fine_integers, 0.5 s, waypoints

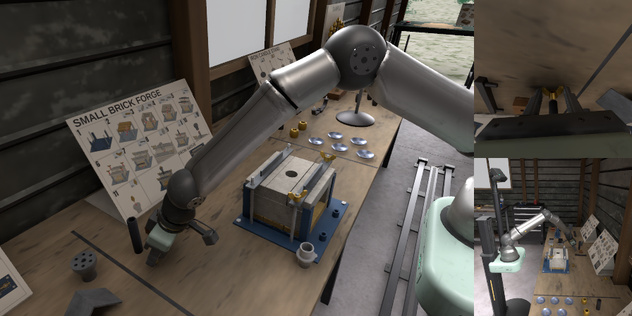R 648 357 15, 41 12 -91, -28 96 0, 43. Base. Camera 243 661 556, 45 -73 -52, -85 -53 0
64811,35735,1545,-3846,26799,887,4263,0,0,0

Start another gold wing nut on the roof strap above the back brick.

64593,35158,8205,-3584,27081,1071,3386,3,-19,0
